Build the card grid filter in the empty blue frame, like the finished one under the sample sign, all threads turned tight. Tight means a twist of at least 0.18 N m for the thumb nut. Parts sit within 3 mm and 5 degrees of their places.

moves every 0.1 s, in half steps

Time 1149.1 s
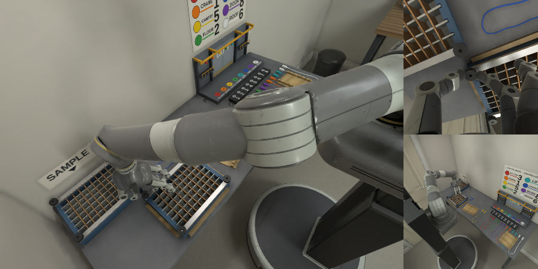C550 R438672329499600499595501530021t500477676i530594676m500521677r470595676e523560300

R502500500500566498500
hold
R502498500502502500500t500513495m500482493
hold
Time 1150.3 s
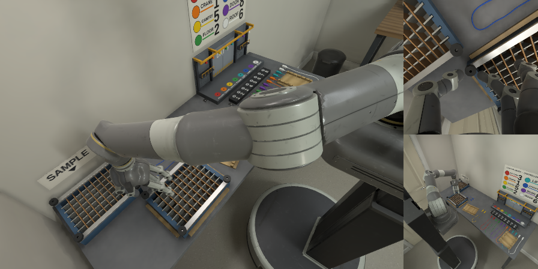C550 R439667328500600500596500528028t500473676i530595676m500524678r470595676e524558298

R502498502500404500500i500520489m500503500r500517491
R502500502500398500500i500517490r500517490e494476521
R500500500500396500500i500516489r500516489
R498500500500394500500i500512492r500513490
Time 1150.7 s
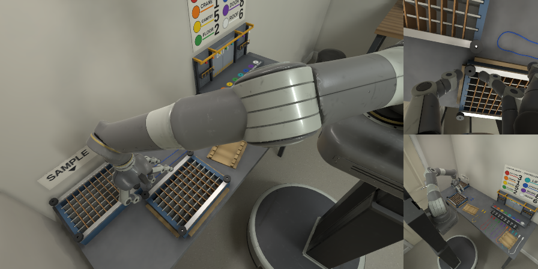C550 R439667328500600500546500589032t500471676i530617663m500526678r470617663e522552303

R500500502500392500500i500509493r500510492
R500498502500392500500i500505496
R500498500500394500500i500503497e494480529
R498498498500394500500r500501499
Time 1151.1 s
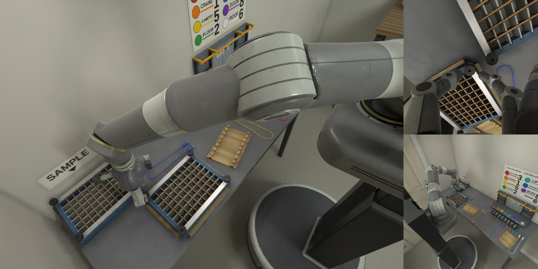C550 R438667329500600500464500593032t500471676i530623659m500526678r470624658e521547310

R500500500500392500500r500501499
R498498500500392500500i500503497
R500500500500394500500
R500500498498394500500e494488531
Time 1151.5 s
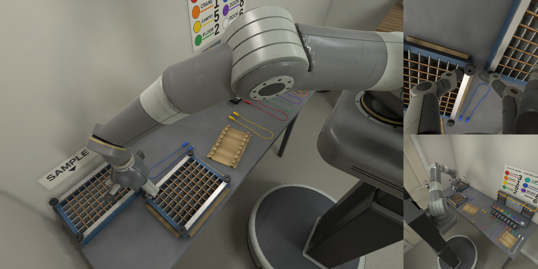C550 R438667328500600500406500535032t500471676i530622659m500526678r470625657e519543317

R502500500500392500500
R500500500500392500500
R500498500500392500500
R500500500500392500500
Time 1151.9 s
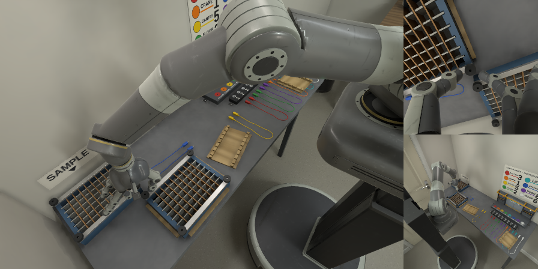C550 R438667328500600500412500452032t500471676i530622659m500526678r470625657e518540325

R502500498500394500500
R502500500500394500500
R502498500500394500500e498496528
R502498500500394500500
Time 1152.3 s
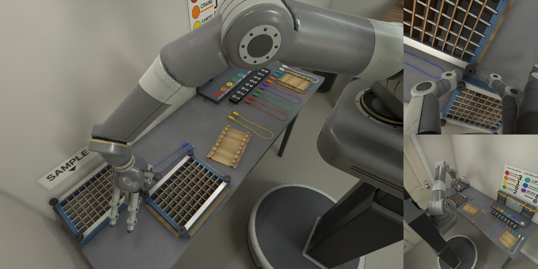C550 R438667328500600500477500403032t500471676i530622659m500527678r470625657e518539333

R502500500500392500500
R502500502500392500500
R502500502500394500500
R502500500500394500500
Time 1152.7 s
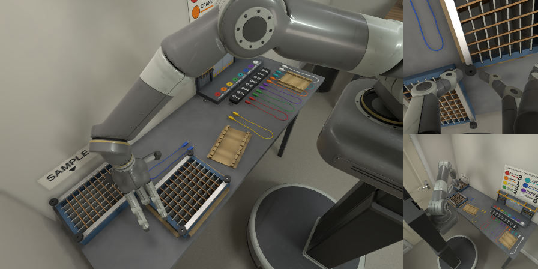C550 R439667328500600500558500419032t500471676i530622659m500527678r470625657e517539340

R500504500500414500500
R500512502500458500500
R500518500
R500520498e495514492
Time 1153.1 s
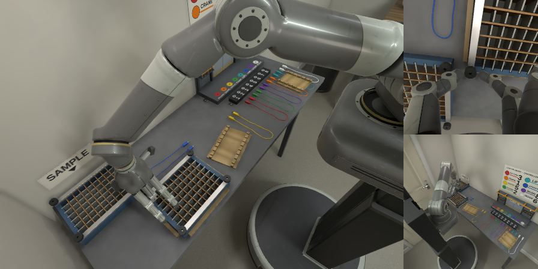C550 R439670328500600500579500439032t500471676i530622659m500527678r470625657e516541344

R500516500e497510492
R500508502
hold
hold
hold
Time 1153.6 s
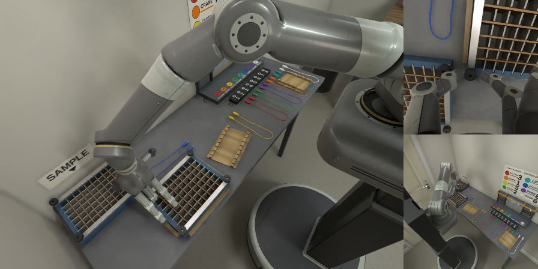C550 R439672328500600500579500439032t500471676i530622659m500527678r470625657e516542343

Rt500505500i500502498m500496500
hold
Rt500505500m500496500
Rt500501500i500503497m500499500
Rt500504498i500502498m500494498r500498502
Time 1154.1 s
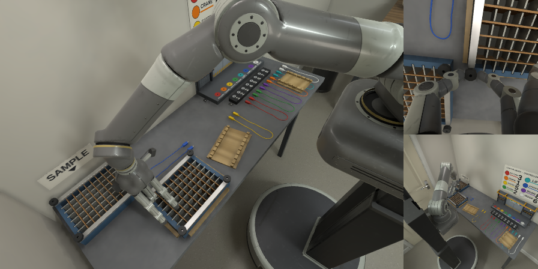C550 R439672328500600500579500439025t500475676i530621660m500523678r470625657e516542343

Rt500509497i500499501m500486495r500493506
Rt500515494i500495504m500478491
Ri500493506r500492506
R500498500500520500500t500515495i500492506m500479492r500492506
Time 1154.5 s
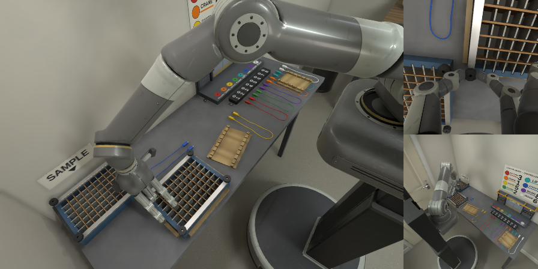C550 R439672328500600500579500439021t500476675i530617664m500521677r470618663e516542343

R500498498500562500500i500493505r500492506
R500498498500590500500i500495503r500492505
R500498500500598500500i500499501r500492505
R498498500500600500500i500501499r500492505
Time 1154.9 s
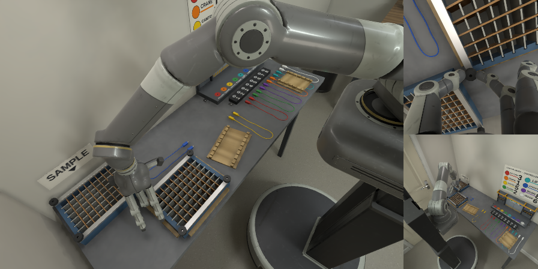C550 R439672328500600500530500405021t500477675i530605672m500521677r470608670e516542338

R498498500500600500500r500492505
R498500500500600500500r500492504e503502462
R500500500500600500500
R500498500500600500500
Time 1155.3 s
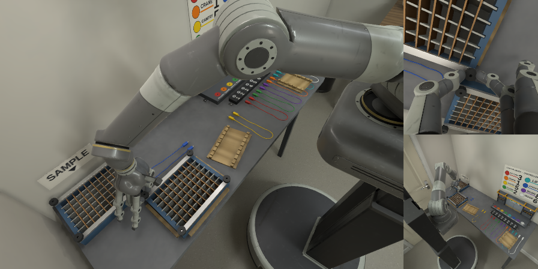C550 R438672328500600500453500412021t500477675i530603673m500521677r470598675e517542331

R500498502500600500500r500496502
R498498502500600500500
R500500502500600500500
R500500502500600500500
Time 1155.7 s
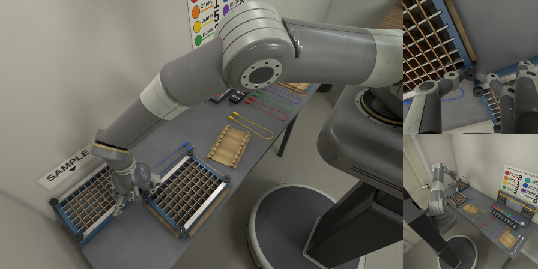C550 R438672328500600500404500472021t500477675i530603674m500521677r470595676e517544324

R500498502500598500500
R502498502500600500500e505510465
R502500502500600500500
R502500502500600500500
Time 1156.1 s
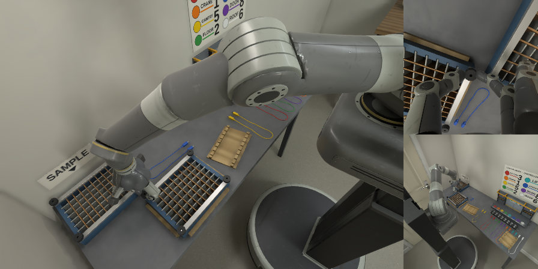C550 R438672328500600500412500547021t500477675i530603674m500521677r470595677e518546317

R502498502500600500500
R502498502500600500500e506518467
R504500502500600500500
R504500502500600500500
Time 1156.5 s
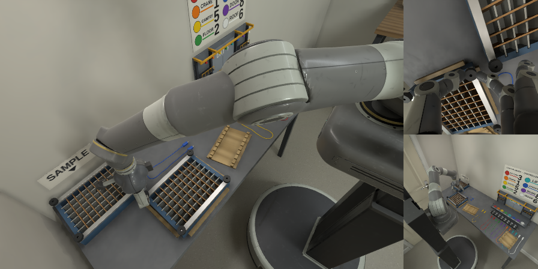C550 R438672328500600500472500596021t500477675i530603674m500521677r470595677e520550310

R504498502500600500500
R504500502500600500500
R504500502500600500500e508524469
R504500502500600498500
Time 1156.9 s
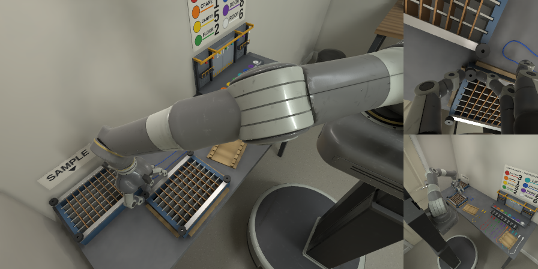C550 R438672328499600499548501588021t500477676i530603674m500521677r470595677e521555304

R504500500500600498500
R504500500500598500500
R504498500500600500500
R502498500500580500500e506526479
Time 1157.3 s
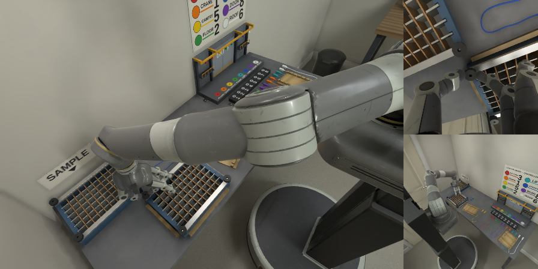C550 R439672328500600499596501528021t500477676i530603674m500521677r470595677e523560299

R502500500500540500500
hold
hold
R500496500t500511496i500505497m500484494
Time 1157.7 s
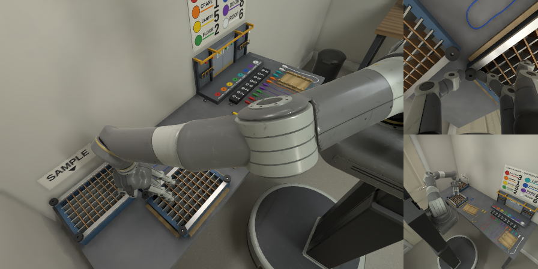C550 R439672328499600499599501510021t500477676i530603674m500521677r470595677e524562297

R500492500t500504499i500502499m500494498
R502480500t500499500i500499500m500501500
R502468500500492500500t500498500i500498501m500502500
R502476500502454500500t500496500m500504500
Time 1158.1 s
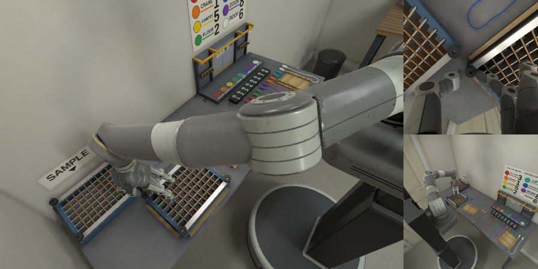C550 R439668328499600499599501513021t500476676i530602674m500521677r470595677e524559297

R502496500502412500500t500495500i500511493m500505500r500515492
R500502502500394500500t500496500i500514490m500504500r500520488
R500500504500392500500i500515489m500503501r500521487
R500498502500394500500i500510492r500516489
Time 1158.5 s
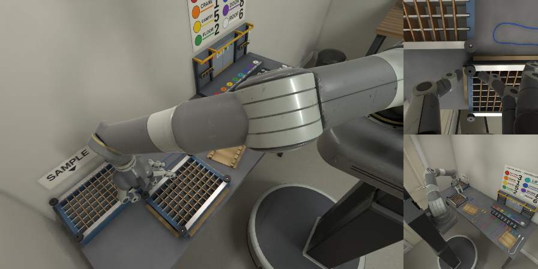C550 R439668329499600500563501578031t500472676i530613667m500526677r470612667e523552302

R498498500500394500500t500499500r500511491e494480525
R498498500500394500500i500505496r500507494
R500500500500394500500i500505496
R500498502500394500500i500505496r500505496
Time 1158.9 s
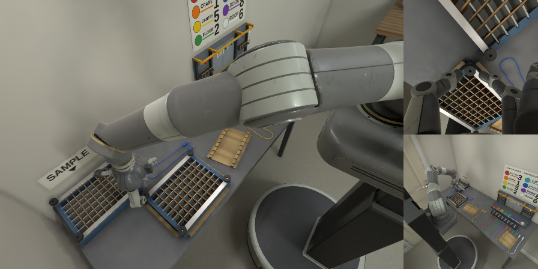C550 R439667328500600500484500599033t500471676i530619662m500527678r470621661e521547309

R500500500500396500500i500505496
R500500498500396500500i500504496
R500500500500394500500r500501499
R500498500500394500500e494488529
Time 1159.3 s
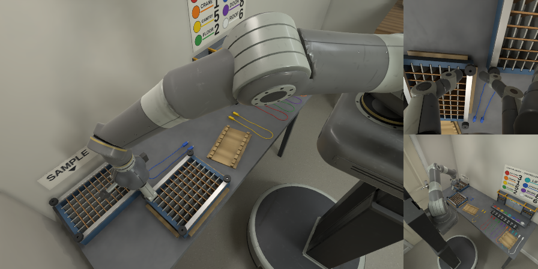C550 R438668328500600500416500555033t500471676i530624658m500527678r470625657e520543316

R500498500500394500500i500501499
R500500498500396500500
R500500500500396500500
R500500500500394500500
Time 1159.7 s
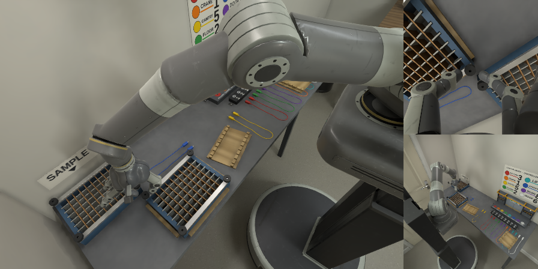C550 R438667328500600500403500475033t500471676i530625657m500527678r470625657e519540324

R502500500500394500500
R502498500500394500500
R502498500500394500500e496496528
R502500500500396500500
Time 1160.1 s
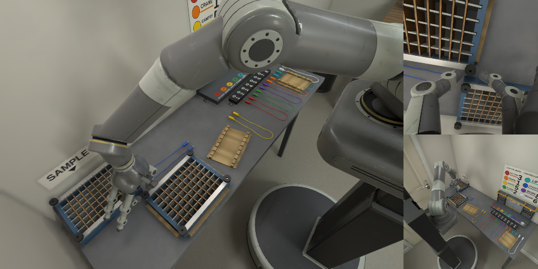C550 R439667328500600500454500411033t500471676i530625657m500527678r470625657e518539331

R502500500500396500500
R500500502500394500500
R500500502500394500500
R502500500500396500500
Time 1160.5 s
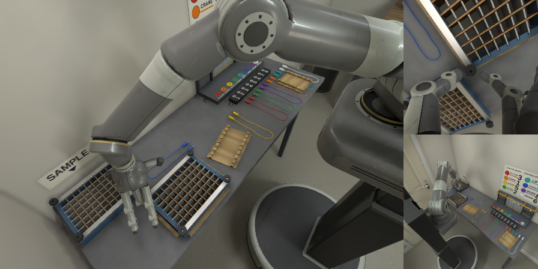C550 R439667328500600500535500406033t500471676i530625657m500527678r470625657e517539339

R502500500500402500500
R502508500500440500500
R500516500e496512498
R500520500e495514492
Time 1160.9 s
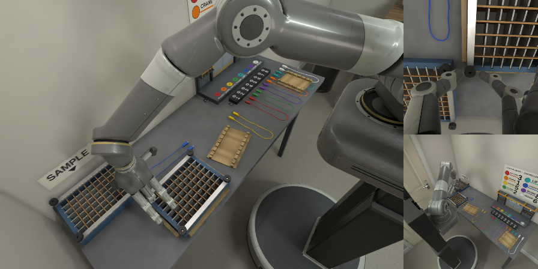C550 R439669328500600500574500433033t500471676i530625657m500527678r470625657e516540343

R500520500
R500512500
R500502500
hold
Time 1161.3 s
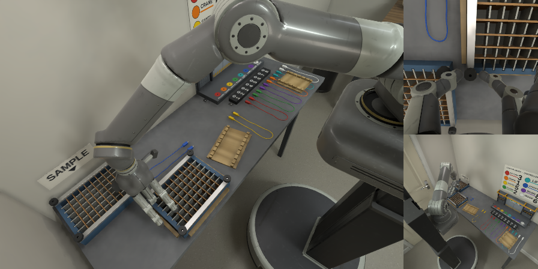C550 R439672328500600500574500432033t500471676i530625657m500527678r470625657e516542342

hold
Rt500504500m500495500
Rt500505500
Rm500494500
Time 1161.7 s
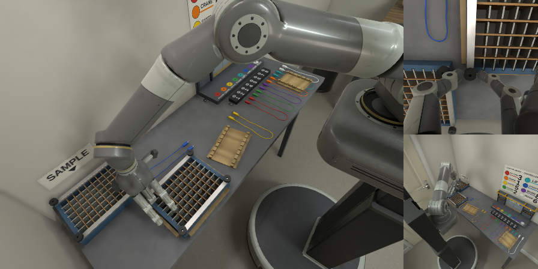C550 R439672328500600500573500432026t500473676i530625657m500523678r470625657e516542342

Rt500501500m500499500
Rt500504498i500498502m500493497r500498502
Rt500510497i500493506m500485494r500494505
Rt500515494i500493506m500477490r500493506
Ri500492506r500493506
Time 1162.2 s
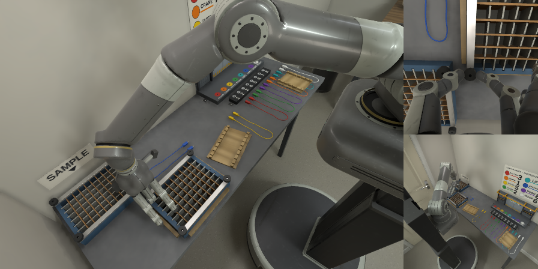C550 R439672328500600500573500432022t500475675i530620661m500521677r470620661e516542342

R500498500500506500500t500515495i500492506r500492506
R500498500500542500500i500492506r500492506
R500498500500580500500i500492505r500492506
R500498498500596500500i500492505r500492505
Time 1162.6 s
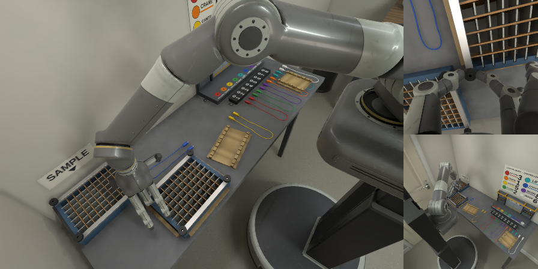C550 R439672328500600500548500412022t500476675i530611668m500521677r470611668e516542340

R498498500500600500500i500492505r500494504
R498498500500600500500i500492505m500478492r500498501
R498498500500600500500i500492505r500497502e503500466
R500498500500598500500
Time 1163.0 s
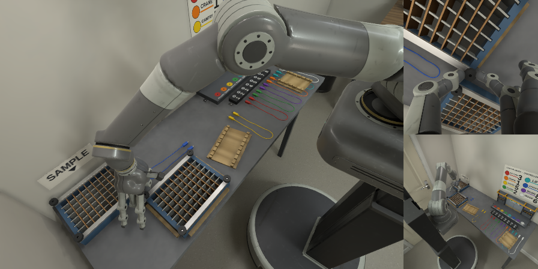C550 R439672328500600500472500404022t500476675i530601674m500521678r470606671e516542333

R500500500500598500500
R500500502500598500500
R500498502500598500500r500500499
R500500502500598500500e505508463
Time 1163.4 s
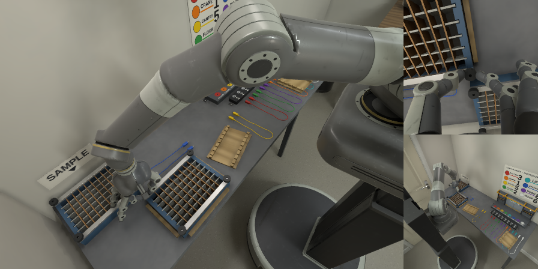C550 R438672328500600500413500451022t500476675i530598676m500521678r470603673e517543326

R500500502500598500500i500500499m500478491r500499500
R500498502500598500500r500495502
R502500502500598500500i500499500r500494503
R502500502500598500500i500497501r500494503
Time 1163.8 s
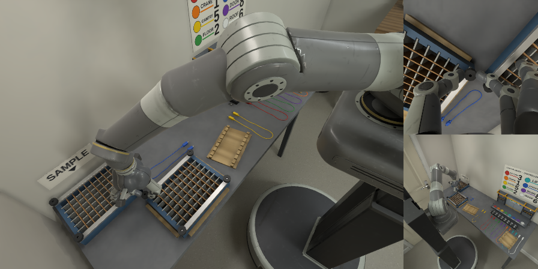C550 R438672328500600500403500526022t500476675i530597675m500521678r470599674e518545319

R502500502500598500500r500495502
R502500502500598500500
R504498502500600500500e507516463
R504500502500598500500
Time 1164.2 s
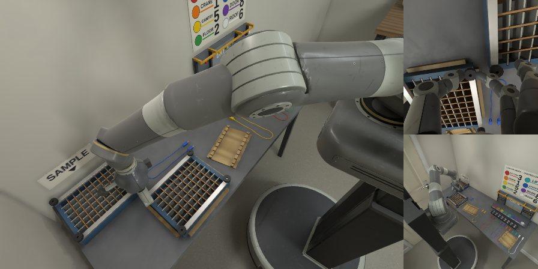C550 R438672328500600500449500586022t500476675i530595676m500521678r470594676e519549312

R504500502500598500500
R504498502500598500500
R504500502500598498500
R504500502500598498500
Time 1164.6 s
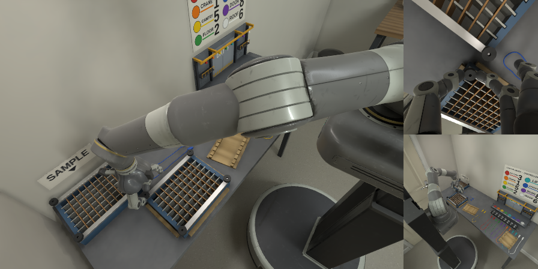C550 R438672328500600499524501597022t500475675i530595676m500520678r470594676e521553306

R504500500500598500500
R504500500500598500500e510524471
R504500500500600500500
R502500498500598500500
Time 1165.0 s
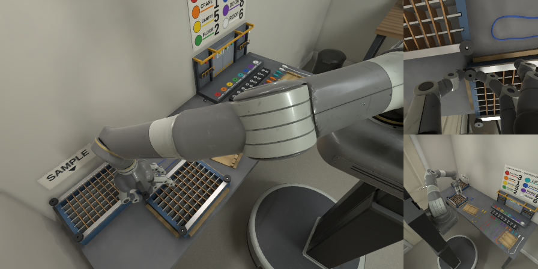C550 R439672328499600499585501553022t500475676i530595676m500520678r470594676e523558300

R502500498500592498500
R502498498500556498500
hold
R502500500500502500500
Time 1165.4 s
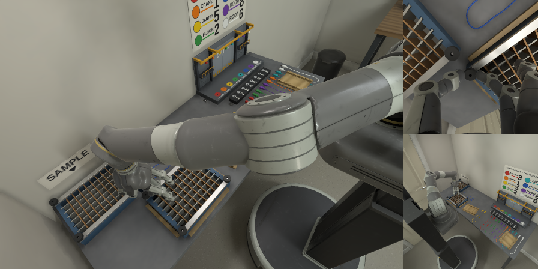C550 R439672328500600500599500511022t500475676i530595676m500520678r470594676e523561298

hold
hold
R502496498500498500500t500511496m500484494
R502492498t500504499m500494498
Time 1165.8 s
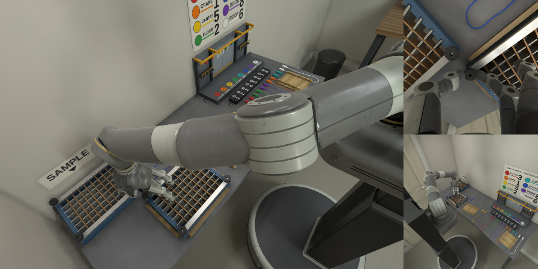C550 R439672328500600500599500511022t500475676i530595676m500521678r470594676e523561298

R502480500t500499500m500501500
R502470500500492500500t500498500m500502500
R500476500500454500500t500495500i500502499m500506500r500502499e502478504
R500494502500414500500t500496500i500515492r500515492e495480514
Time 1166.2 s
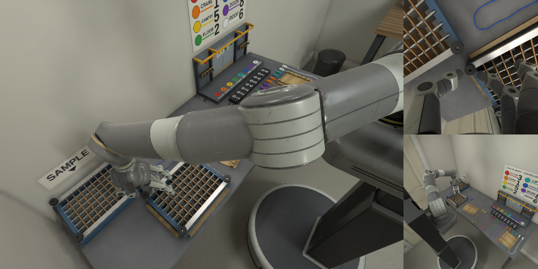C550 R439667328500600500594500535028t500473676i530596676m500524678r470595676e524557298

R498502504500400500500i500517491r500520489
R500500502500398500500i500516490m500502500r500518490
R500498500500398500500i500515490r500514490
R500498502500398500500i500513491r500511491
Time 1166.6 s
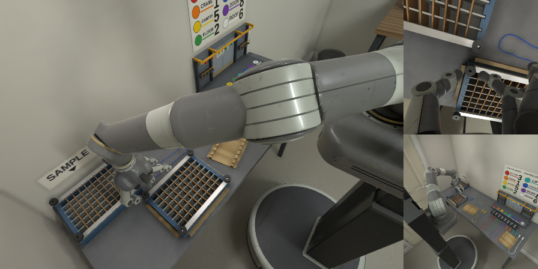C550 R439668328500600500540500592032t500471676i530618663m500527678r470617663e522552303

R498500502500396500500i500510492r500509493
R498498500500396500500e494482527
R500498500500398500500i500503497
R500500500500398500500i500505496
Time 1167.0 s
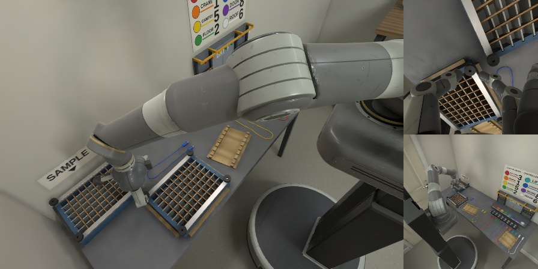C550 R439668328500600500460500592032t500471676i530621660m500527678r470625657e521547310

R500500500500398500500
R500498500498398500500i500503497
R500498500498398500500
R500498500500398500500e496488526
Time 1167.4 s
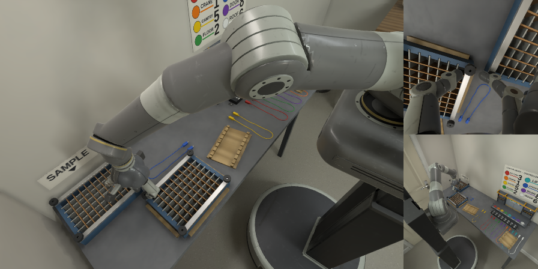C550 R438667328500600499406500535032t500471676i530625657m500527678r470624657e519543318

R500500500500398500500
R500500498500400500500
R500500500500400500500
R502500500500398500500
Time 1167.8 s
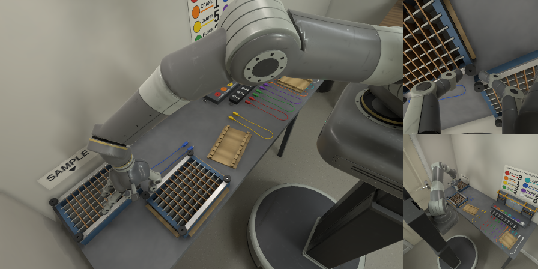C550 R438668328500600500410500457032t500471676i530625657m500527678r470624657e518540325

R502500498500398500500
R500500500500398500500
R500498500500398500500e498496526
R502498500500398500500
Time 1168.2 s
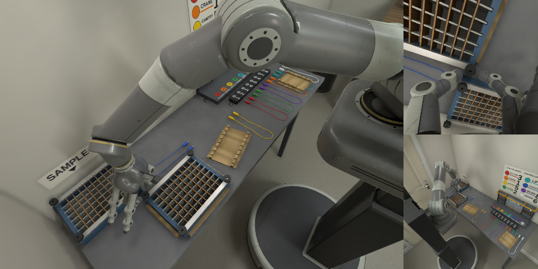C550 R438667328500600500469500405032t500471676i530625657m500527678r470624657e518539332

R502500500500398500500
R502500502500398500500
R502500502500398500500
R502500500500406500500
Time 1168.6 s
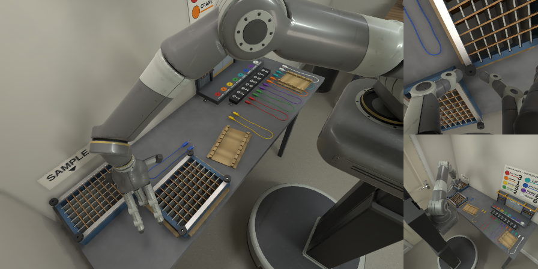C550 R439667328500600500547500412032t500471676i530625657m500527678r470624657e517539339

R502508500500444500500
R500516500498484500500
R500520500
R500520502500500500500
